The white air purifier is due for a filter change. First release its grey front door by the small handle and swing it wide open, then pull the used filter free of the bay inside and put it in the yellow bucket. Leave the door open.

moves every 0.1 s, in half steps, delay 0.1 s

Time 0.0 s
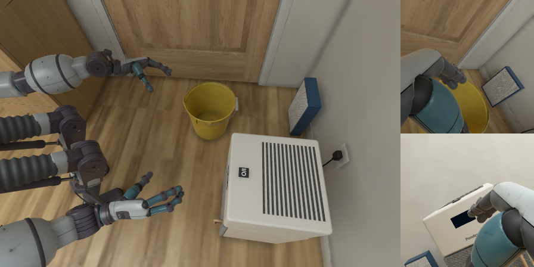C561 R467670295561532572578464450119t521486652i530630654m506630655e345596213 L453673411577544454457483412119t521513652i530370654m506370654e290640377

hold
R502504498494498499500t500503501i500497501m500496500
R505508493485492495500t500507501i500493501m500493500
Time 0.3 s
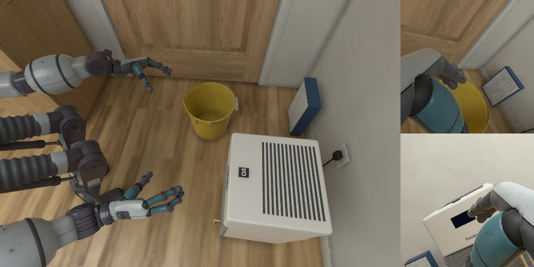C561 R468671295561534572579462451119t521488652i530628654m506628654e345596212 L453673411577544454457483412119t521513652i530370654m506370654e290640377

R510512490473488491500t500510501i500490501m500490500
R513516486466486487500t500511500i500489500m500489500
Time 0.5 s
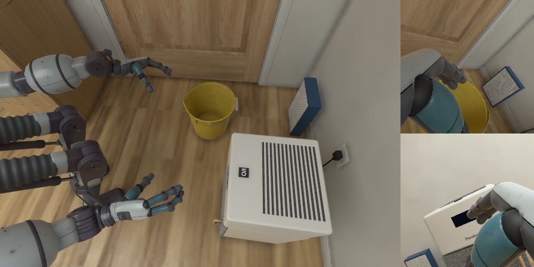C561 R468672294559538571579456457109t521493653i530622655m506624654e348596210 L453673411577544454457483411119t521513652i530370654m506370654e290640377

R515520485460482486500t500510500i500490500m500489500
R517522483454480483500t500510500i500490500m500489500
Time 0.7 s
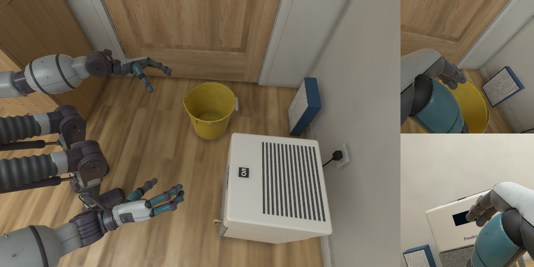C561 R470674292557544569579447468096t522500653i530615655m506616654e351595208 L453673411577544454457483411119t521513652i530370654m506370654e290640377

R520528479448476482500t500511500i500490500m500489500
R524532478443474481500t500512500i500490500m500489500
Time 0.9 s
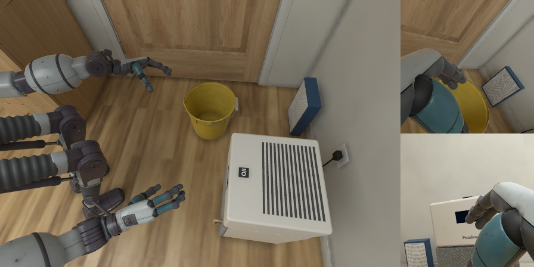C561 R472677290555553565577438485083t522506653i530609655m506610654e355594205 L453673411577544454457483411119t521513652i530370654m506370654e290640377

R527536475439472480500t500512500i500489500m500489500
R529540475437472478500t500511500i500489500m500489500
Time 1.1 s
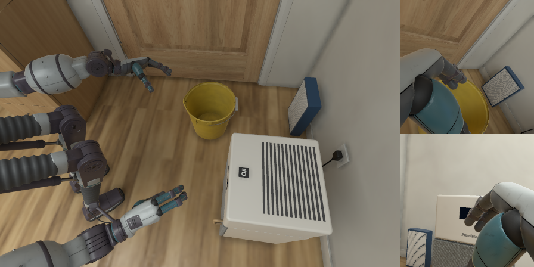C561 R475682287554564555571430512066t521515653i530601655m506601655e360593202 L453673411577544454457483411119t521513652i530370654m506370654e290640377

R531542473435472478500t500510500i500489500m500489500
R534546472435472480500t500509500i500489500m500488500
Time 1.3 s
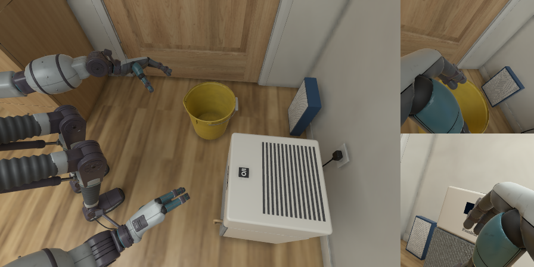C561 R478686284554569548565430529056t521519653i530596655m506596655e365592200 L453673411577544454457483411119t521513652i530370654m506370654e290640377

R532548471435472480500t500509500i500489500m500488500
R534550470435472480500t500509500i500494500m500495500
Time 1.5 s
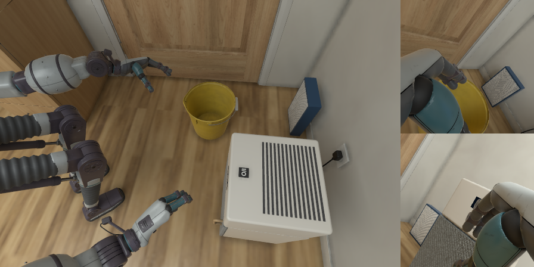C561 R482693280556576533553436556041t521526653i530587655m506587655e369592198 L453673411577544454457483411119t521513652i530370654m506370654e290640377

R533552467437472480500t500508500i500494500m500495500
R533552467439472480500t500501499i500496499
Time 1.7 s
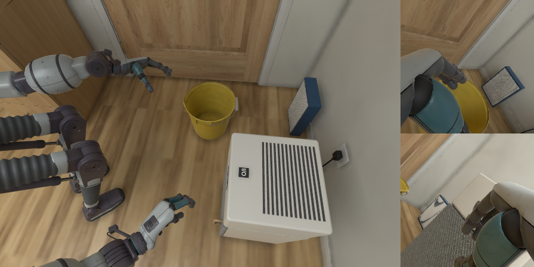C561 R485696277559577524545444569036t521530653i530586655m506586655e374592197 L453673411577544454457483411119t521513652i530370654m506370654e290640377

R526550470443474481500t501509498i500490498m500494499
R527542477448478484500t500501500i500499500m500499500
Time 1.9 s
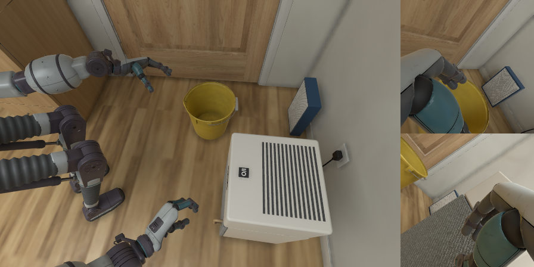C561 R488702274563577514534457584031t522531652i530581654m506583654e378593197 L453673411577544454457483411119t521513652i530370654m506370654e290640377

R524536480454482485500t500503500i500498500m500499500
R523530486461484489500t500508498i500496499m500497499
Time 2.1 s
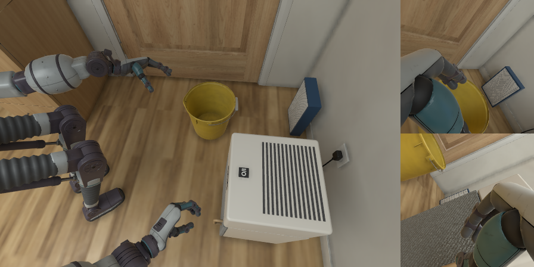C561 R491706271566575506526470592028t522534653i530581654m506582654e380594197 L453673411577544454457483411119t521513652i530370654m506370654e290640377

R520524492467486490500t500499500i500503500m500501500
R519518495473488493500
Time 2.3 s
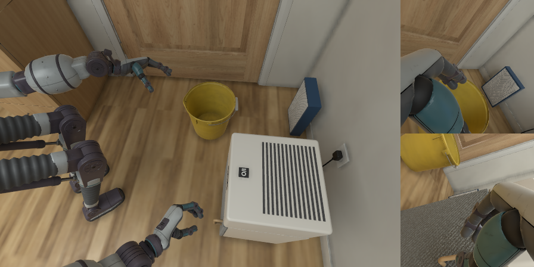C561 R493708270569572500520480596021t522538651i530578653m506581654e382596198 L453673411577544454457483411119t521513652i530370654m506370654e290640377

R513512498481492494500
hold
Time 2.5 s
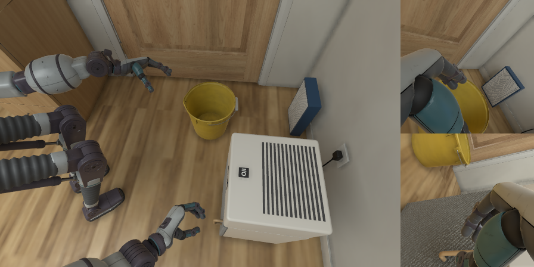C561 R495709270571571497517487598029t522534652i530583654m506583654e383597198 L453673411577544454457483411119t521513652i530370654m506370654e290640377

Rt500499501
hold
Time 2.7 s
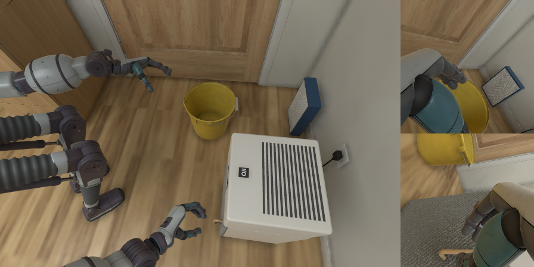C561 R495710270571570497516488598031t522532653i530583654m506583654e383597198 L453673411577544454457483411119t521513652i530370654m506370654e290640377

hold
R514510503t500502500i500499500m500498500
R529520506t500504500i500496500m500496500
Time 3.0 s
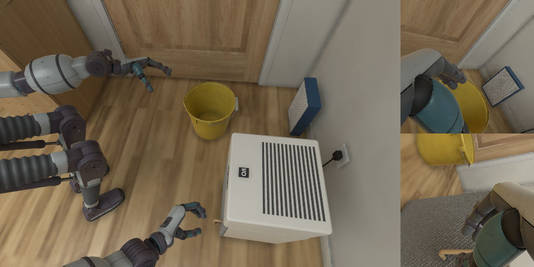C561 R495710270571570497516488598030t522533653i530583654m506583654e384597199 L453673411577544454457483411119t521513652i530370654m506370654e290640377

R539526507
R537526507t500502500i500501500m499500500
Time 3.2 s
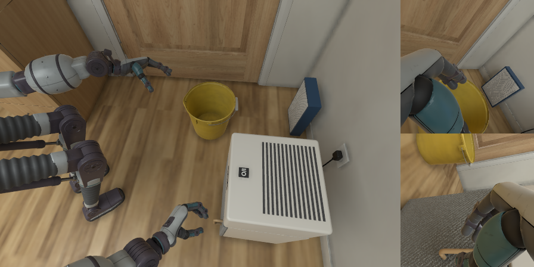C561 R498712270571570497516488598026t522535653i530581654m506581654e388600200 L453673411577544454457483411119t521513652i530370654m506370654e290640377

R535522507t500507498i500497499m500498499
R531520506t500501500i500501500m501500500
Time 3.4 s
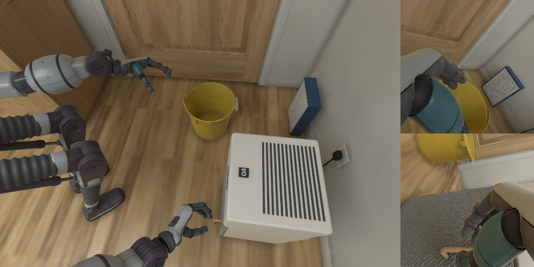C561 R502715271571570497517488598024t522536653i530581654m505580654e391602201 L453673411577544454457483411119t521513652i530370654m506370654e290640377

R529518506t500505499i500496500m501498500
R524516502t500498501i500502501m500500501
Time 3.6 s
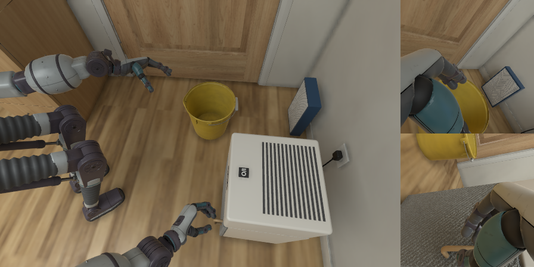C561 R505717272571570497517488598021t522539653i530580654m506579654e394604202 L453673411577544454457483411119t521513652i530370654m506370654e290640377

R522514504t500502500i500498500m499496500
R516512503t500502500i500496500m499496500
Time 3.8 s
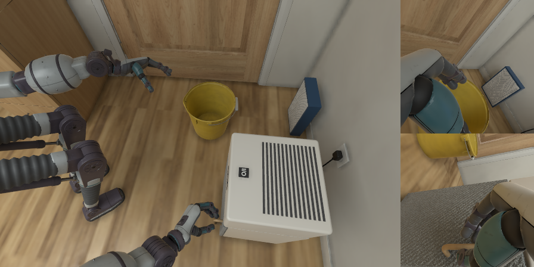C561 R508719272571570497516488598020t522539653i530580654m506579655e397605203 L453673411577544454457483411119t521513652i530370654m506370654e290640377

R512506502t500504500m500495500
Ri500496500m500495500
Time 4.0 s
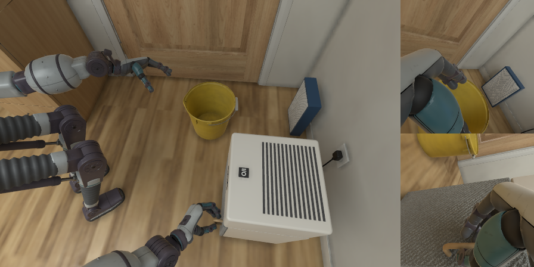C561 R510720272571570497517488598014t522541653i530576654m505575654e398606204 L453673411577544454457483411119t521513652i530370654m506370654e290640377

Rt500503500i500496500m500495500
Rt500498500i500496500m500495500
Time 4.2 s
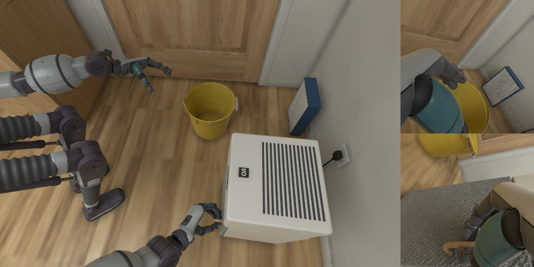C561 R510720272571570497517488598012t522542653i530575654m506573654e398605204 L453673411577544454457483411119t521513652i530370654m506370654e290640377

Ri500496500m500495500
Ri500496500m500495500
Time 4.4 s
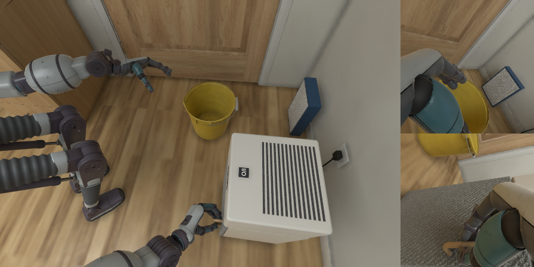C561 R510720272571571497517488598010t522540653i530572654m506569655e398605204 L453673411577544454457483411119t521513652i530370654m506370654e290640377

Ri500496500m500495500
Ri500495500
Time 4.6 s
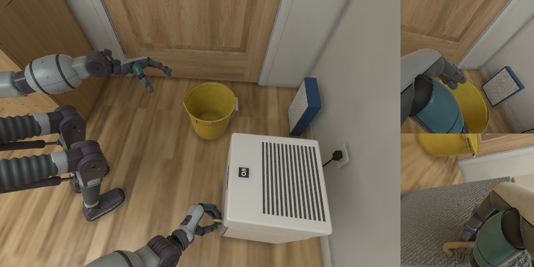C561 R510720272571571497517488598008t522540653i530569655m506566655e398605204 L453673411577544454457483411119t521513652i530370654m506370654e290640377

Ri500495500
Rt500503499i500499499
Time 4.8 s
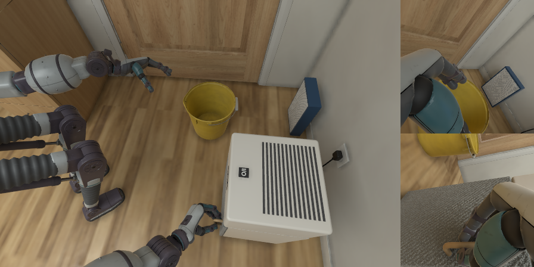C561 R510719272571571497516488598006t522540653i530568655m506565655e398605204 L453673411577544454457483411119t521513652i530370654m506370654e290640377

Rt500510498i500495498m500498499
Rt501514496i500492496m501496498
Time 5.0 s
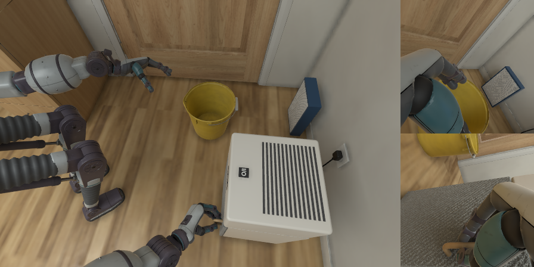C561 R510720272571571497517488598004t522542653i530568655m506564654e398605204 L453673411577544454457483411119t521513652i530370654m506370654e290640377

Re496502501
Rt501506499i499494498e489508506
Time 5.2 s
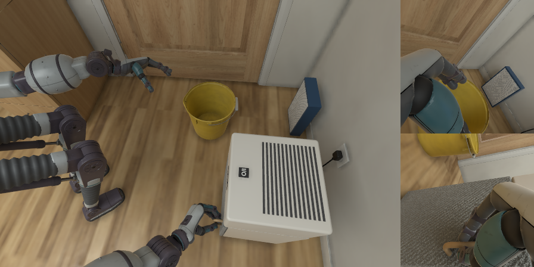C561 R510720272571571497517488598001t522543652i530568654m506562653e398606204 L453673411577544454457483411119t521513652i530370654m506370654e290640377

Ri499494498e482512511
Re479514512
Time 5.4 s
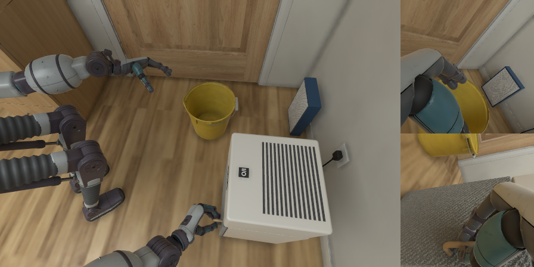C561 R510720272571570497516488598001t522543653i530568655m507561653e396607205 L453673411577544454457483411119t521513652i530370654m506370654e290640377

Rt501508498i500493497e479512512
Rt501510497i500492497e481514515
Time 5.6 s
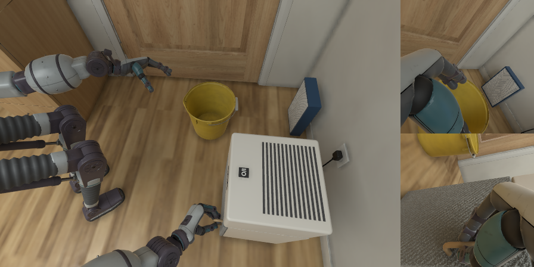C561 R510720272571571497516488598001t521543653i530568654m507561653e394608206 L453673411577544454457483411119t521513652i530370654m506370654e290640377

Rt501511497i500491497m500499500e481514515
Re479516516
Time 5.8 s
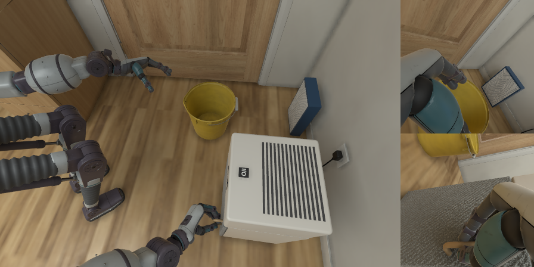C561 R510720272571571497516488598001t521543653i530568654m507561653e392609207 L453673411577544454457483411119t521513652i530370654m506370654e290640377

Rt502512496i499490496m500498499e479516516
R500500502t502511497i499490496e478518518
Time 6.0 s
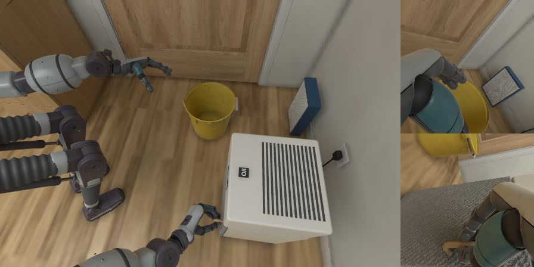C561 R510720272571571497517488598000t521543653i530568655m507560653e390611209 L453673411577544454457483411119t521513652i530370654m506370654e290640377

Rt502512496e476518520
Rt502511497e475520524
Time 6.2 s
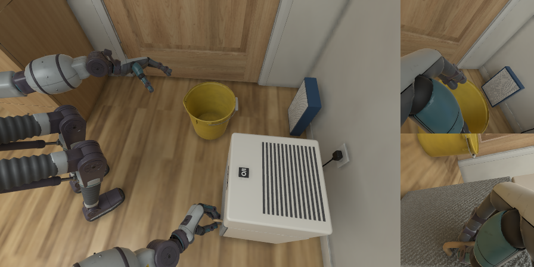C561 R510720272571571497516488598000t521543653i530567654m507560653e388613211 L453673411577544454457483412119t521513652i530370654m506370654e290640377

Rt502513497e472522527
Rt502514496i500489496e472524531
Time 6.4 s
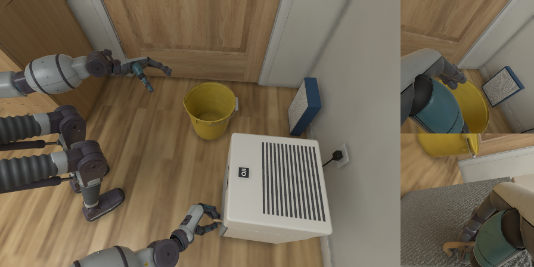C561 R510720272571570497516488598000t521543653i530567654m507560652e385615214 L453673411577544454457483411119t521513652i530370654m506370654e290640377

Rt502513496i500490497e469528537
Rt502514495i500489496m500498499e468530543
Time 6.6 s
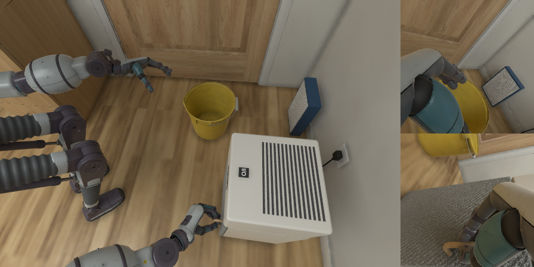C561 R509720272571571497516488598000t521543653i530567654m507560652e382617217 L453673411577544454457483411119t521513652i530370654m506370654e290640377

R495500503t502517494i499487495m500497499e466528540
R487500506500502500500e469514525
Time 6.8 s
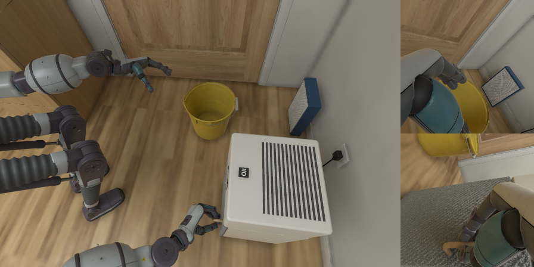C561 R509719272571571497516487598000t521543653i530567655m506559652e378620221 L453673411577544454457483411119t521513652i530370654m506370654e290640377

R474500509500506500500m500498499e467502512
R461500515500508500500t503517494e460494507
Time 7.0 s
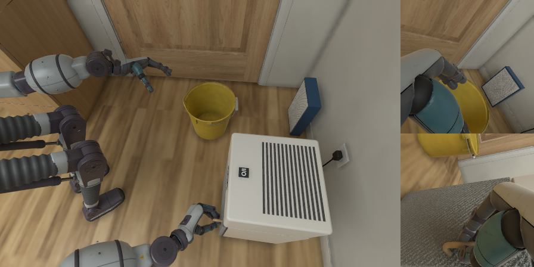C561 R508719273571571497517487598000t521543653i530567655m506559652e375621223 L453673411577544454457483412119t521513652i530370654m506370654e290640377

R447500523500510500500e449492511
R435500531500514500500e438492515
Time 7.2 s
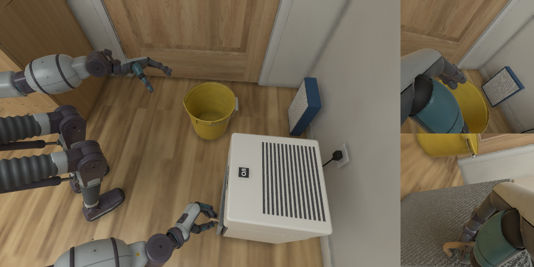C561 R504720274570571494520487597000t521544653i530567655m506559652e371620223 L453673411577544454457483411119t521513652i530370654m506370654e290640377

R427500541500516500500e431492522
R421500552500518500500e428492527
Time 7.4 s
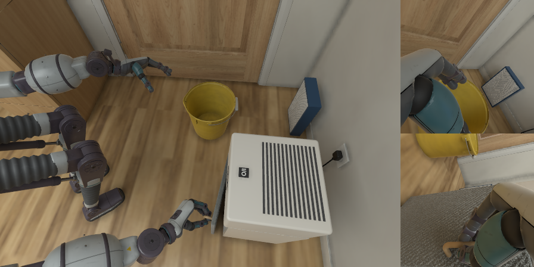C561 R495720278570571490527488595000t522544652i530567655m506559652e364619225 L453673411577544454457483412119t521513652i530370654m506370654e290640377

R416500566500520500500
R416500578498522500500
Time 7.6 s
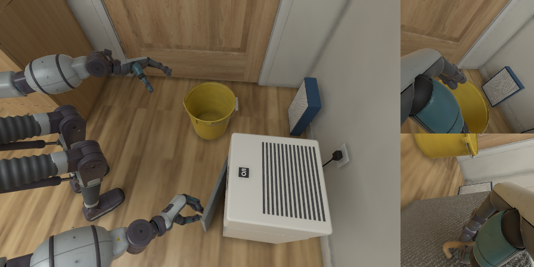C561 R489720282569571486532488594000t522544652i530567655m506559652e357618228 L453673411577544454457483411119t521513652i530370654m506370654e290640377

R419500586498522500500e445500534
R430500589500520498500e461506535
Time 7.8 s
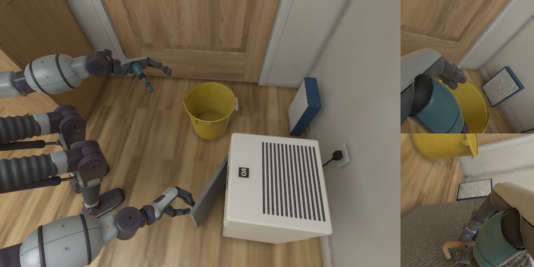C561 R480720290568571480539488591000t523544652i530568655m506558652e352618230 L453673411577544454457483411119t521513652i530370654m506370654e290640377

R443500585500518498500e488508520
R457498577500516500500e516508501
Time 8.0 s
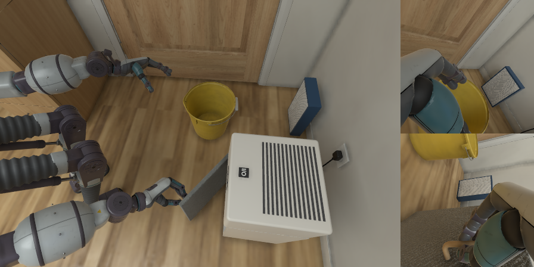C561 R473720298566571476545488588000t523544652i530568655m506558652e350618233 L453673411577544454457483411119t521513652i530370654m506370654e290640377

R467500569500514500500t500516495i500485494e527512497
R475500558500512500500e529514497
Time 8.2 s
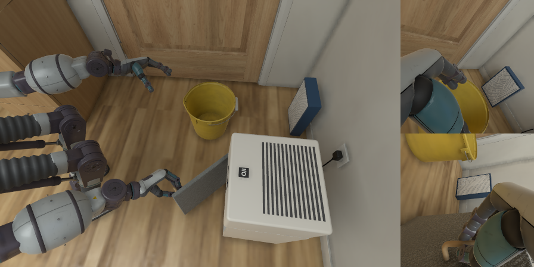C561 R469720305565571472551488585000t524544652i530568655m506558652e352619233 L453673411577544454457483411119t521513652i530370654m506370654e290640377

R482500541500508500500t499509498i499492497m499500500e525512499
R490500521t500501500i499499500m500501500e515506497
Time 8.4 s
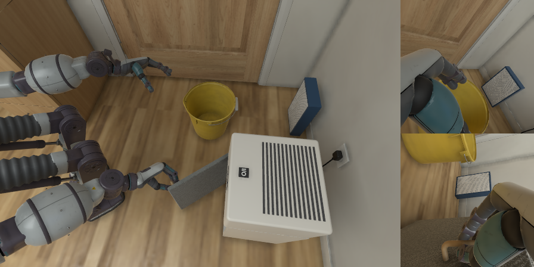C561 R466720311564570469554488583000t523545652i531568655m506558652e354621233 L453673411577544454457483411119t521513652i530370654m506370654e290640377

R497500506t500499500i499500500
Rt500499500i500500499m501501500
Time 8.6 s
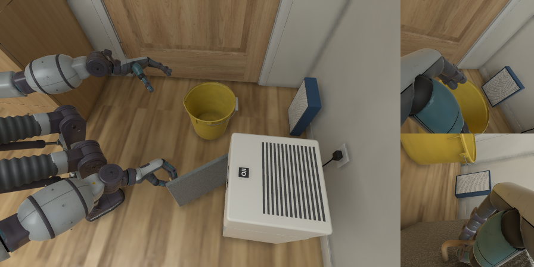C561 R466720312564571469555488583000t523544653i530570656m506558652e355621233 L453673411577544454457483411119t521513652i530370654m506370654e290640377

Rt500499499i500500499m500502500
Rt500499499i500501499
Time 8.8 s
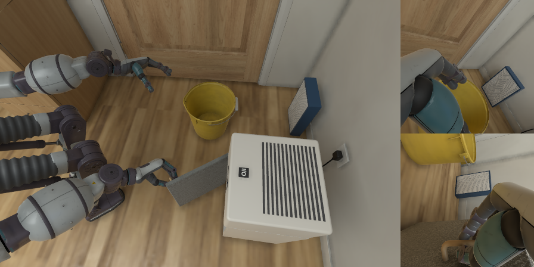C561 R466719312564571469554488583002t523543653i530570655m507559652e355621233 L453673411577544454457483411119t521513652i530370654m506370654e290640377

Rt500495500i500504500m500505501
Rt499491501i500510500m500512502
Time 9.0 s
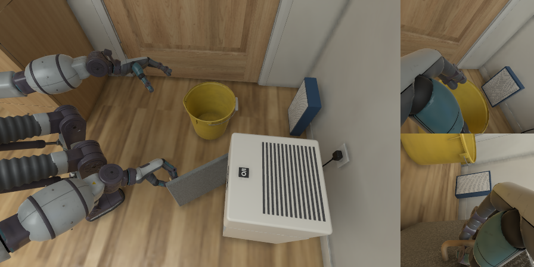C561 R466720312564571469554488583003t523542652i530571655m506560652e355621232 L453673411577544454457483411119t521513652i530370654m506370654e290640377

Rt499493501i500508500m500513502
Rt499496501i500504500m499513502
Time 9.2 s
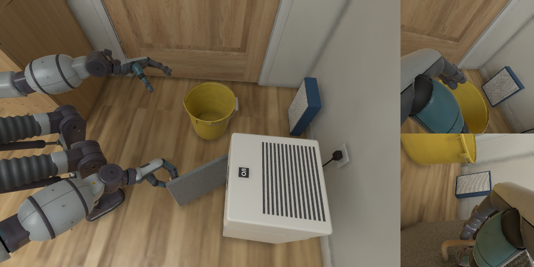C561 R466720312564571469554488583015t523537653i530577655m506567653e355621232 L453673411577544454457483411119t521513652i530370654m506370654e290640377

Rt499500501
Rt499502500
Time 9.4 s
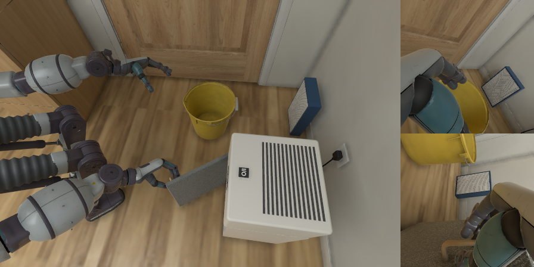C561 R466720312563571469554488583022t522535653i530579655m506575654e355621232 L453673411577544454457483411119t521513652i530370654m506370654e290640377

Rm500502500
hold
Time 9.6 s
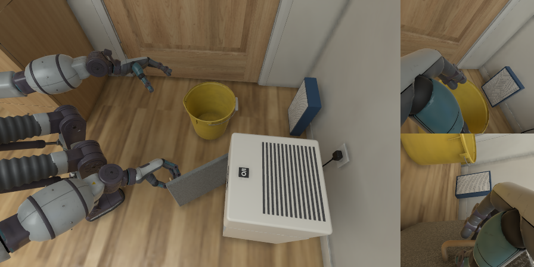C561 R466720312563571469554488583021t521537653i530578655m506578654e355621232 L453673411577544454457483411119t521513652i530370654m506370654e290640377

Rt500501500
Rt500501500
hold
R498500502t500499500i500502500m500502500
R491500504504496501500t500495500i500505500m500505500
R480500508506488503500
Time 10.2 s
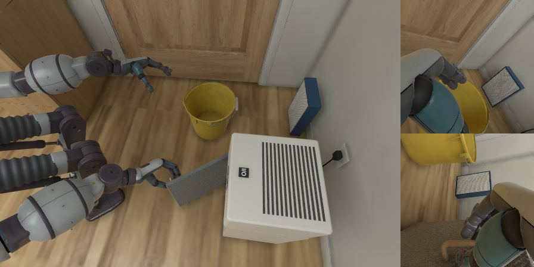C561 R466720312563571469554488583022t521537653i530579655m506579654e355621232 L453673411577544454457483411119t521513652i530370654m506370654e290640377

R470500509509482504500
R462500507512478502500t500499500
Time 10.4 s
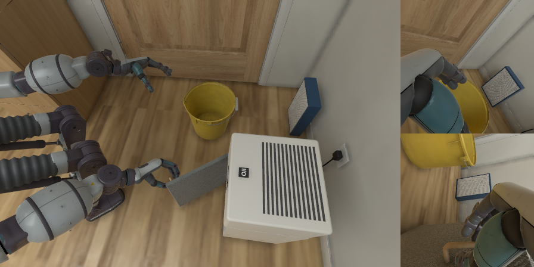C561 R463719314564573476549485586030t521533653i530583655m506583654e355619229 L453673411577544454457483411119t521513652i530370654m506370654e290640377

R450500497514476503500e510462449
R444498483516474503500e543452421
